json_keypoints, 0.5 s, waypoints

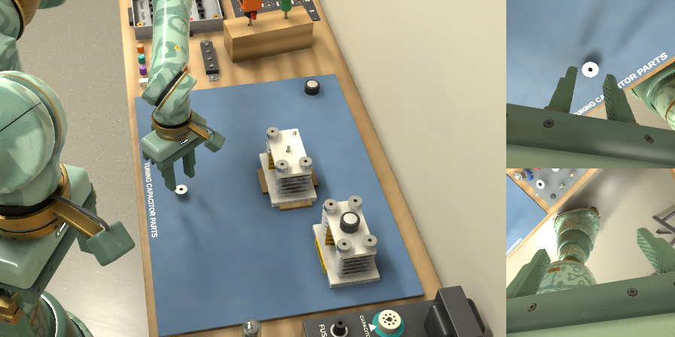R 385 -221 1308, 0 0 -100, 0 -100 0, 110. L 278 270 918, 0 0 -100, -45 -89 0, 34. Base. Camera 663 -512 1864, -20 65 -73, 95 30 0
{"right": {"points": [385.5, -220.8, 1428.0, 384.8, -155.7, 1308.0, 384.9, -285.7, 1308.0]}, "left": {"points": [277.8, 269.7, 1038.2, 266.0, 245.7, 918.2, 290.5, 294.0, 918.3]}, "base": [0.0, 0.0, 0.000]}

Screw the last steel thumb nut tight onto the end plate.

{"right": {"points": [385.7, -220.7, 1427.9, 385.0, -155.6, 1307.9, 385.1, -285.6, 1307.8]}, "left": {"points": [277.6, 270.7, 1005.7, 266.2, 245.6, 885.8, 289.9, 294.2, 885.6]}}
